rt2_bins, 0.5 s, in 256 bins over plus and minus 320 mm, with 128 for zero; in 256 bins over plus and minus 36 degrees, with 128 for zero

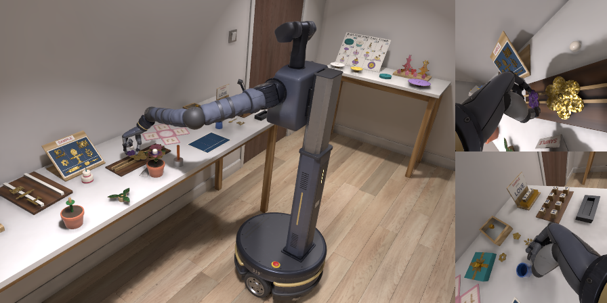R 513 -107 110, 67 39 -62, 29 -92 -26, 0, tips 21 44 80, 17 48 125, 6 43 74, -10 40 66, -23 39 59. L 590 569 67, -18 29 -94, -88 -47 3, 22, tips 15 -21 124, 15 -71 125, 6 -44 65, -10 -42 58, -22 -41 52. Base. Camera -756 1600 1005, 52 -70 -49, -79 -61 4

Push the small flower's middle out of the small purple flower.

0 128 128 128 128 128 128 255 128 128 128 128 128 128 128 128 128 128 128 128 128 128 128 123 74 141 46 112 107 237 128 128 128 128 128 128 128 128 128 128 128 127 128 128 128 128 128 128
